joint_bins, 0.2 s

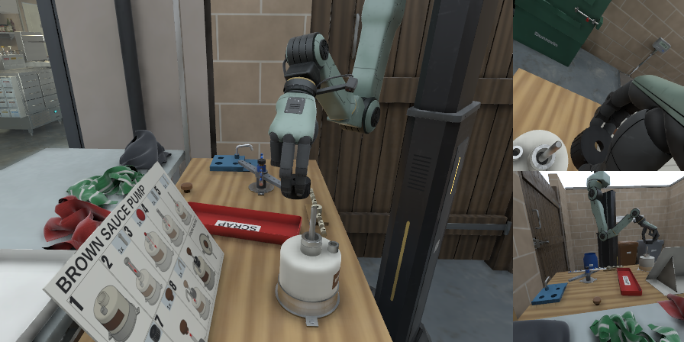R joints -91 7 120 13 -92 -19, 9 488 278, 1 0 -100, -41 91 0, 48, tips 19 22 148, 31 89 150, 8 90 150, -14 52 67. Torso joints 778. Base. Camera -317 974 531, 62 -69 -38, -74 -67 1

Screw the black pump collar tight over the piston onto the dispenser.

114 121 132 121 133 137 75 128 128 128 128 128 128 128 128 128 128 128 128 128 128 128 128
